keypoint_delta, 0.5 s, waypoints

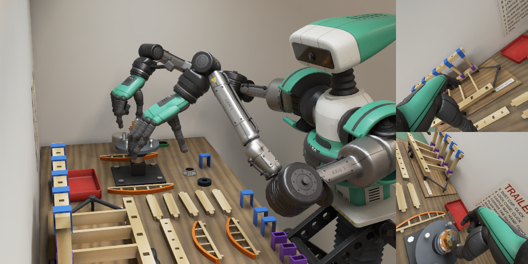R -195 505 1643, 0 100 -1, -68 0 -73, 34, tips 15 11 125, 15 78 126, 6 44 75, -10 40 66, -22 39 59. L -80 446 1239, 0 100 0, 97 0 25, 96, tips 15 12 123, 21 -106 124, 4 -106 125, -13 -107 122, -28 -104 102. Base. Camera 1541, 1 31 95, 100 -2 0

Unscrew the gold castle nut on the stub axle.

R498500470496499491503499509t501508500i500500500m500500500r500500500l500500500 L499500499501501501501501501 B500500500
